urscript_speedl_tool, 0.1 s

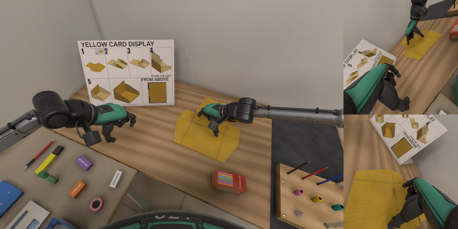R 154 536 382, 0 100 3, -51 -3 86, 72, tips 15 -12 123, 15 106 124, 6 44 75, -10 40 66, -21 39 60. L -163 427 273, 0 100 1, -66 1 -75, 40, tips 16 -9 121, 15 -84 120, 6 -43 74, -9 -40 66, -21 -39 59. Base. Head 0 49. Camera 575, 0 78 63, 100 0 0

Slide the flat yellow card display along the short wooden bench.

speedl(in_tool([0.000, 0.000, 0.004, 0.00, 0.00, 0.00]), a=5) # right
rq_move(64) # right
set_thumb([0.000, 0.000, 0.000]) # right
set_index([0.000, 0.000, 0.000]) # right
set_middle([0.000, 0.000, 0.000]) # right
set_ring([0.000, 0.000, 0.000]) # right
set_little([0.000, 0.000, 0.000]) # right
speedl(in_tool([-0.005, 0.015, 0.013, 0.04, 0.02, 0.06]), a=5) # left
rq_move(198) # left
set_thumb([0.001, 0.040, -0.018]) # left
set_index([-0.002, -0.032, -0.034]) # left
set_middle([0.000, 0.000, 0.000]) # left
set_ring([0.000, 0.000, 0.000]) # left
set_little([0.000, 0.000, 0.000]) # left
set_base([0.000, 0.000, 0.00])
set_head([0.00, 0.00])
